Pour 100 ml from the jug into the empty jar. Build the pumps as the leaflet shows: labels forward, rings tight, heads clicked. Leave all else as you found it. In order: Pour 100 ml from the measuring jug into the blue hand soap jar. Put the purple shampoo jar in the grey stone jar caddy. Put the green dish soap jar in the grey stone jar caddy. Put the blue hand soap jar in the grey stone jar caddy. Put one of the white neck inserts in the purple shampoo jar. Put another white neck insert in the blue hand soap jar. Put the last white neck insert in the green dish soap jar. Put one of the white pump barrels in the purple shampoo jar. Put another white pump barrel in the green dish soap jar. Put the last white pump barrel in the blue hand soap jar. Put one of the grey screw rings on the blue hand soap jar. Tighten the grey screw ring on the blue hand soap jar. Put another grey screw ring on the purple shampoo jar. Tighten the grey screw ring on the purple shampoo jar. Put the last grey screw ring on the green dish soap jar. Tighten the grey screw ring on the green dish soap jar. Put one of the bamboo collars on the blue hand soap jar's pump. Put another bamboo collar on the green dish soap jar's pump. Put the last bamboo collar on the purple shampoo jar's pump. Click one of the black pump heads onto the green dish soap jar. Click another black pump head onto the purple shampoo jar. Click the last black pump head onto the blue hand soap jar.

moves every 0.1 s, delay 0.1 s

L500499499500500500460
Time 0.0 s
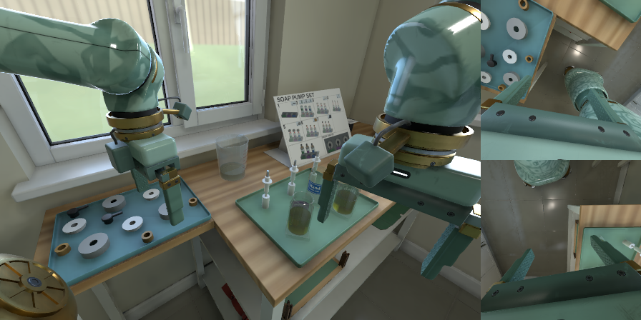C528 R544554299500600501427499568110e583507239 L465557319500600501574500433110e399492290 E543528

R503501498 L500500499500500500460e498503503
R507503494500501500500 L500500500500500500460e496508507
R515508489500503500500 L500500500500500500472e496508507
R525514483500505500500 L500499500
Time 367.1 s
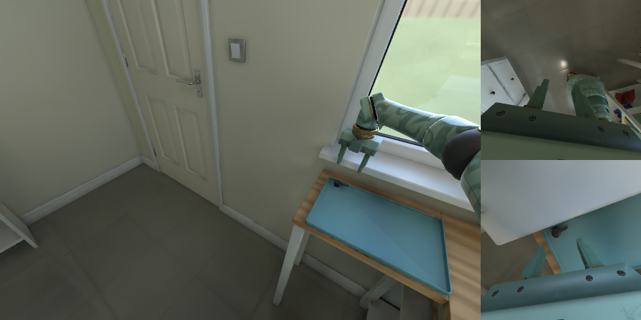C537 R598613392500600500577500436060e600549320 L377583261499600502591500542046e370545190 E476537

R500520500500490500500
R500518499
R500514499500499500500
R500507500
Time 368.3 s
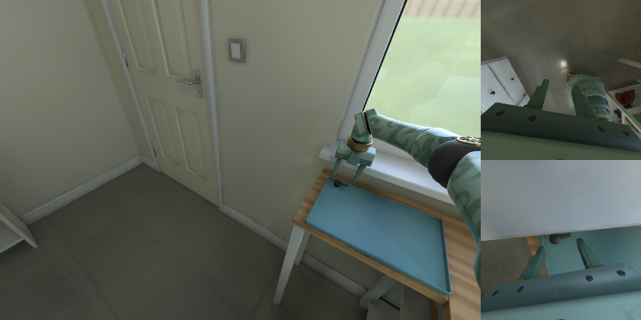C537 R598624392500600500588500452060e597553322 L377584261499600502591500542046e370545190 E476537

hold
hold
hold
hold
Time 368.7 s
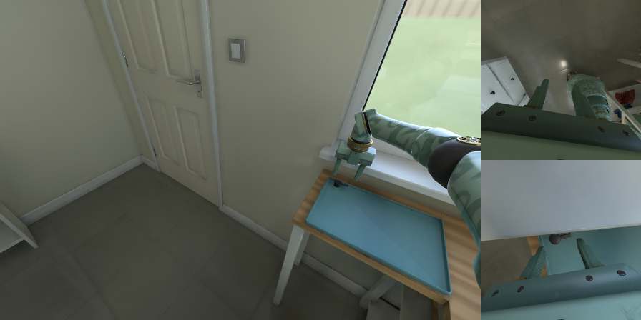C537 R598624392500600500588500452060e597553322 L377583261499600502591500542046e370545190 E476537

hold
hold
hold
hold
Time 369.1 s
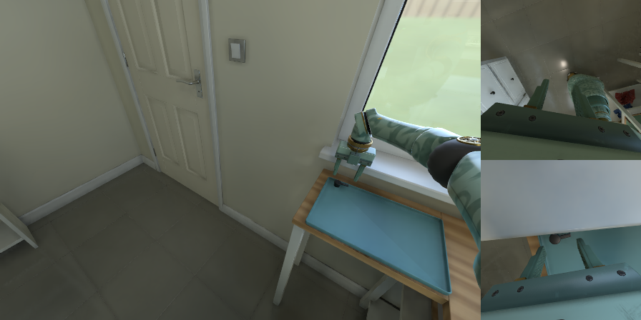C537 R598624392500600500588500452060e597553322 L377583261499600502591500542046e370545190 E476537

hold
hold
hold
hold
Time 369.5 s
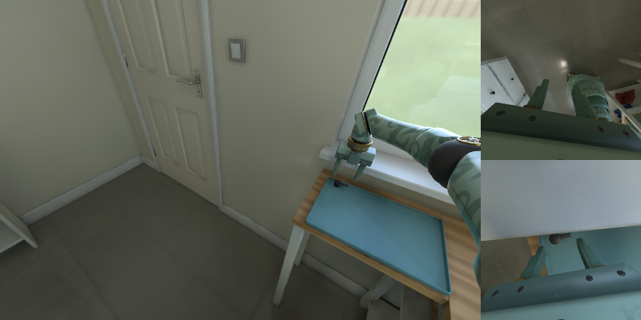C537 R598624392500600500588500452060e597553322 L377583261499600502591500542046e370545190 E476537

hold
hold
hold
hold
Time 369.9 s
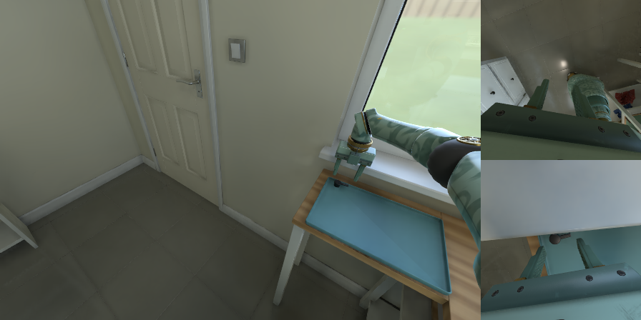C537 R598624392500600500588500452060e597553322 L377583261499600502591500542046e370545190 E476537

hold
hold
hold
hold
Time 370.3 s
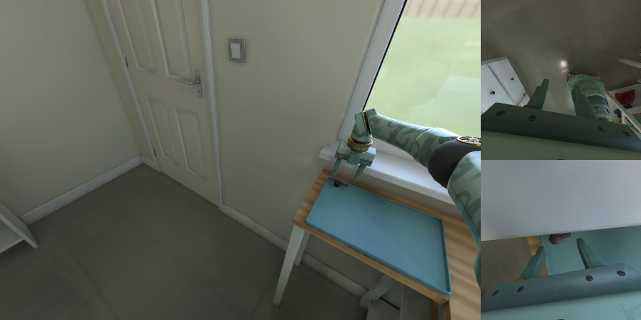C537 R598624392500600500588500452060e597553322 L377583261499600502591500542046e370545190 E476537

hold
hold
hold
hold
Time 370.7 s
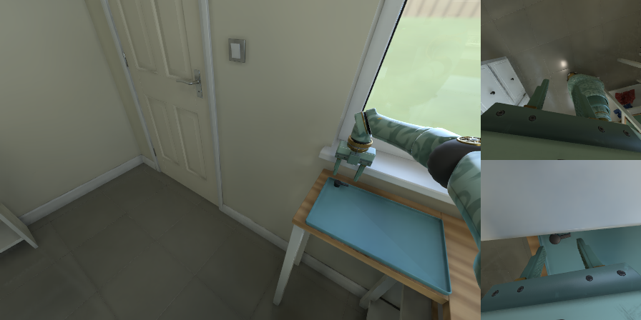C537 R598624392500600500588500452060e597553322 L377583261499600502591500542046e370545190 E476537

hold
hold
hold
hold
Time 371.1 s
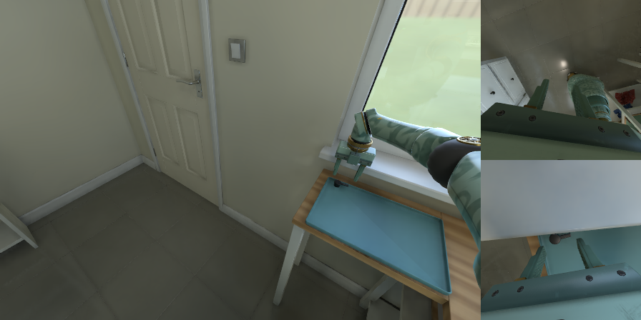C537 R598624392500600500588500452060e597553322 L377583261499600502591500542046e370545190 E476537

hold
hold
hold
hold
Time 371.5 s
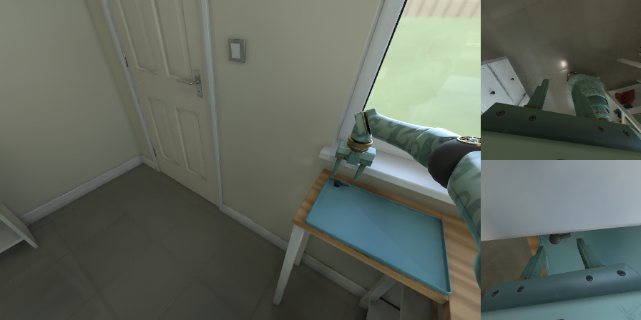C537 R598624392500600500588500452060e597553322 L377583261499600502591500542046e370545190 E476537

hold
hold
hold
hold
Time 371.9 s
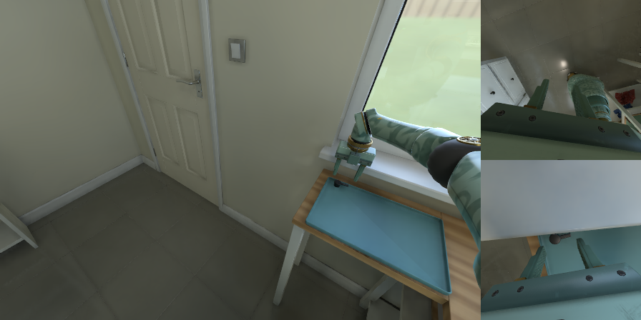C537 R598624392500600500588500452060e597553322 L377583261499600502591500542046e370545190 E476537

hold
hold
hold
hold
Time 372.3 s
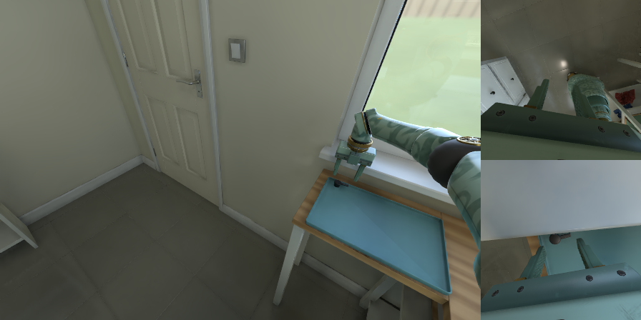C537 R598624392500600500588500452060e597553322 L377583261499600502591500542046e370545190 E476537

hold
hold
hold
hold
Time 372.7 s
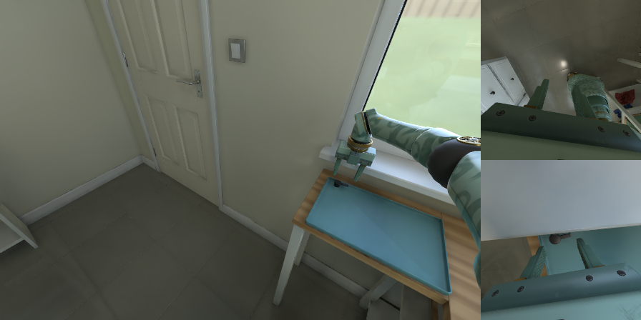C537 R598624392500600500588500452060e597553322 L377583261499600502591500542046e370545190 E476537

hold
hold
hold
hold
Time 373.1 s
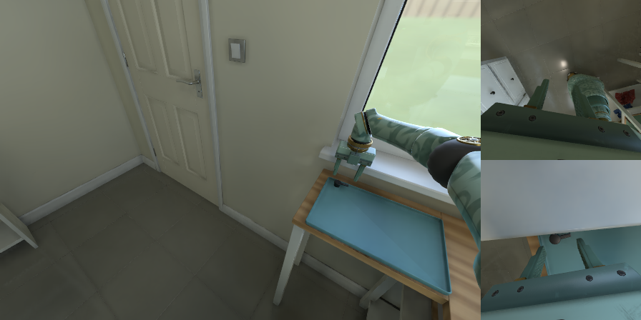C537 R598624392500600500588500452060e597553322 L377583261499600502591500542046e370545190 E476537

hold
hold
hold
hold
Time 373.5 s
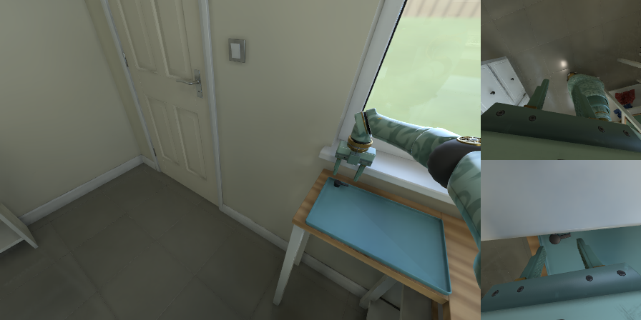C537 R598624392500600500588500452060e597553322 L377583261499600502591500542046e370545190 E476537

hold
hold
hold
hold
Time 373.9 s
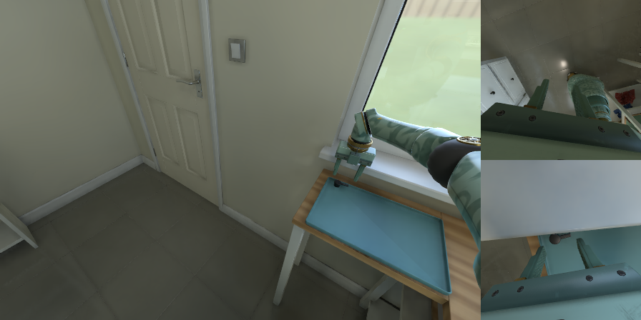C537 R598624392500600500588500452060e597553322 L377583261499600502591500542046e370545190 E476537

hold
hold
hold
R500505500500499500500
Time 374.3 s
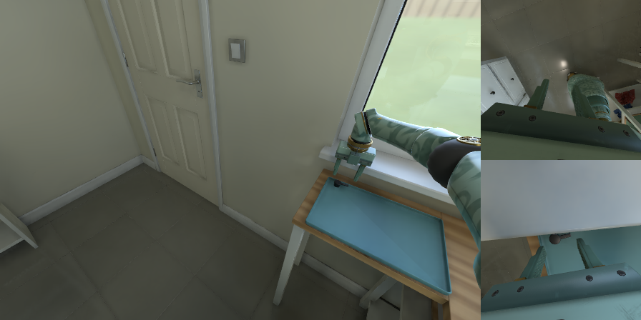C537 R598624392500600500588500452060e597553322 L377583261499600502591500542046e370545190 E476537

R500511500500497500500
R499518499
R500522499501498500500
R500519500
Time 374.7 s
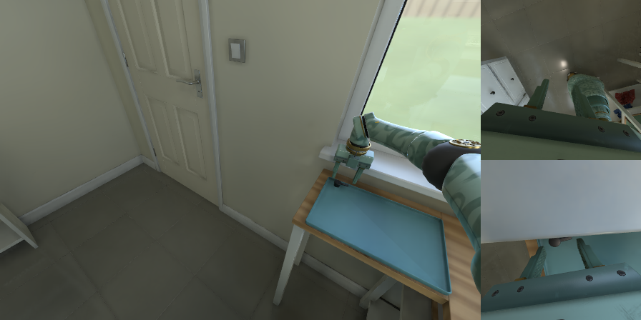C537 R598628392500600500589500455060e595556322 L377583261499600502591500542046e370545190 E476537

R500512500
R500505500
hold
R500500499
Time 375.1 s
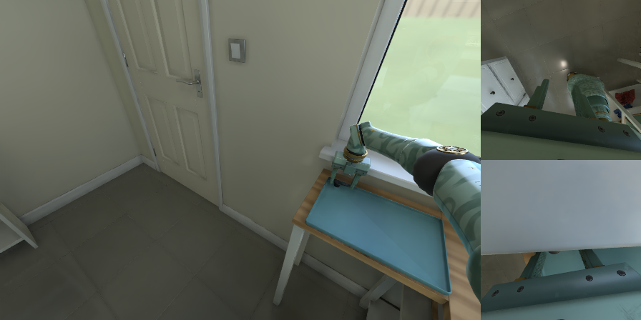C537 R598634392500600501590500455060e593559322 L377583261499600502591500542046e370545190 E476537

hold
hold
hold
hold
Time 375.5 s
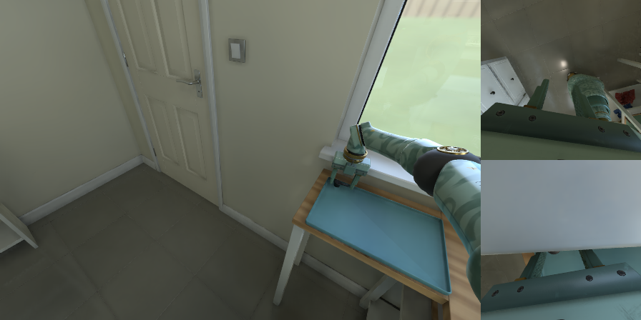C537 R598634392500600501590500456060e593559322 L377583261499600502591500542046e370545190 E476537

R500499500500500500460
R500499500500500500460
R500499500500500500460
R500499500500500500490
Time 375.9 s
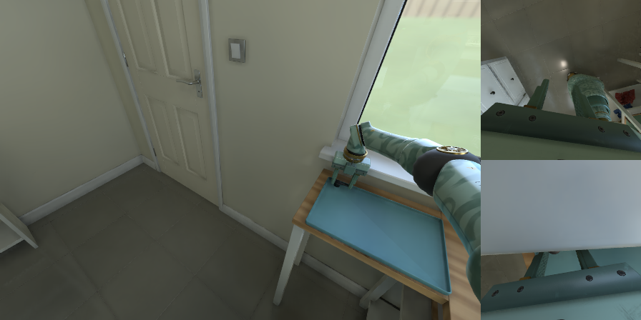C537 R598634392500600501590500455050e593559322 L377583261499600502591500542046e370545190 E476537

R500500499500500500490
R500500499500500500490
hold
hold
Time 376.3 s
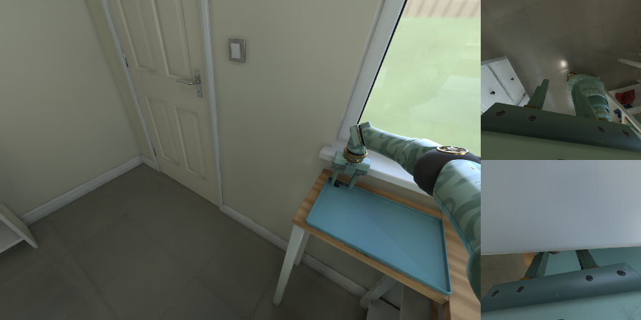C537 R598634392501600501590500455049e593559322 L377583261499600502591500542046e370545190 E476537

hold
hold
hold
hold
